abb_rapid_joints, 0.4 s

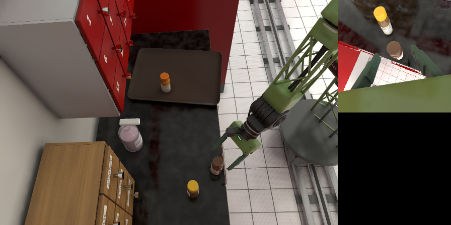R joints -14 36 121 -1 -20 0, 865 206 109, 66 17 -73, 25 -97 0, 80. Torso joints 690. Camera 1078 486 1030, -8 -50 -86, -95 30 -8
MoveAbsJ [-14.3,36.0,121.0,-0.5,-20.0,0.5], vmax, fine, tool0;
g_MoveTo 79.8;
Set_torso [690.1];

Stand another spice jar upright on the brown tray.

MoveAbsJ [-14.3,42.7,119.3,-0.4,-25.0,0.4], vmax, fine, tool0;
g_MoveTo 55.6;
